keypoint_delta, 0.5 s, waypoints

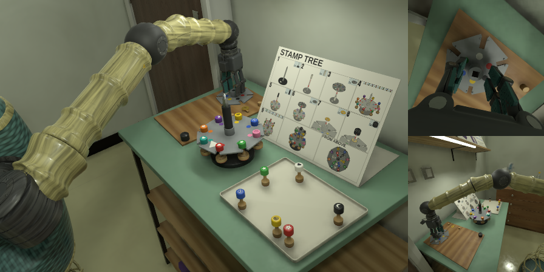R 6 734 1460, 0 100 0, 73 0 -68, 50. Base. Camera 779, -8 54 84, 99 15 0

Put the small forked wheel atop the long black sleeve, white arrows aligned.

R500510499499500502499501502 B500500500
